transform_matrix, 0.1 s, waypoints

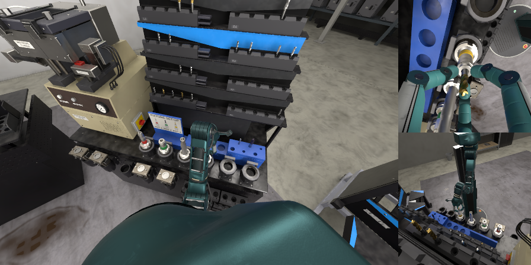R 371 -289 232, 3 -3 -100, -48 88 -4, 22, tips 0 -19 152, 17 10 152, -17 10 152. Base. Head -35 52. Camera 91 -43 835, 50 -35 -79, -57 -82 0
matrix: -0.876 -0.482 0.030 0.371 -0.483 0.875 -0.026 -0.289 -0.014 -0.037 -0.999 0.232; gripper: 0.022; thumb: 0.000 -0.019 0.152; index: 0.017 0.010 0.152; middle: -0.017 0.010 0.152
base: 0.000 0.000 0.000
head: -0.612 0.910

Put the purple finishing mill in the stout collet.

matrix: -0.882 -0.470 0.025 0.371 -0.470 0.882 -0.029 -0.290 -0.008 -0.037 -0.999 0.270; gripper: 0.023; middle: -0.017 0.009 0.152
head: -0.609 0.910
